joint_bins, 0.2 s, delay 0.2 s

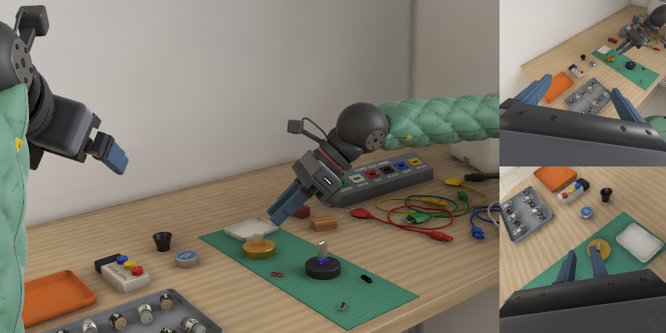R joints 87 44 -84 115 -109 50 25, 783 -9 88, 45 58 -68, 79 -61 0, 26. L joints 47 54 -3 116 -89 86 -25, 712 391 310, 58 -62 -53, -81 -51 -29, 110. Torso joints 513. Camera 112 687 467, 69 -66 -29, -70 -71 -5

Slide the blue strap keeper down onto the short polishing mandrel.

130 132 127 131 158 126 89 60 130 128 127 127 128 129 128 255 126
